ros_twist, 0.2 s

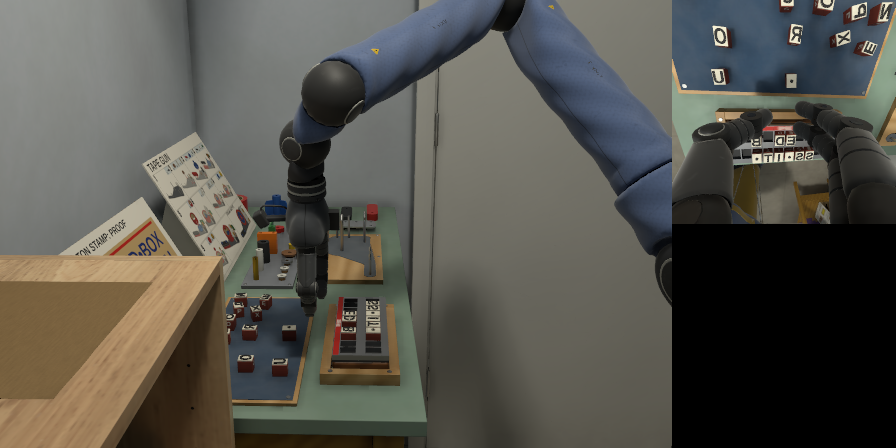R 586 -559 100, -5 -13 -99, -38 -92 14, 28, tips 0 -27 177, 15 24 178, -15 24 178. Base. Camera 876 383 523, -32 -90 -29, -94 34 -1

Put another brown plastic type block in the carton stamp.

twist: {linear: {x: 0.168, y: -0.155, z: 0.002}, angular: {x: 0.11, y: -0.02, z: 0.00}}
gripper: {position: 0.027}
thumb: {thumb_x: 0.000, thumb_y: 0.000, thumb_z: 0.000}
index: {index_x: 0.000, index_y: 0.000, index_z: 0.000}
middle: {middle_x: 0.000, middle_y: 0.000, middle_z: 0.000}
cmd_vel: {linear: {x: 0.000, y: 0.000}, angular: {z: 0.00}}
